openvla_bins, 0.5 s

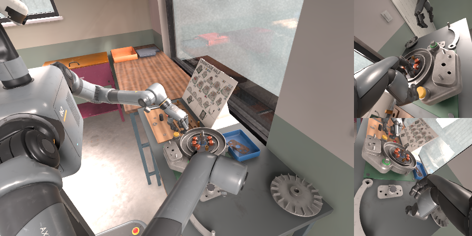R 162 229 641, 9 82 57, 36 -56 75, 30, tips 17 24 123, 26 70 125, 6 70 124, -13 41 66. L 15 66 925, 17 84 52, -87 -13 48, 7, tips 17 -30 108, 25 -63 109, 6 -44 75, -13 -40 67. Base. Camera 702, -8 -81 -58

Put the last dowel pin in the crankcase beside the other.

128 128 128 128 128 128 81 128 128 128 128 128 128 128 128 128 128 128 128 140 113 164 121 69 92 20 128 128 128 128 128 128 128 128 128 128 128 128 128 128 128
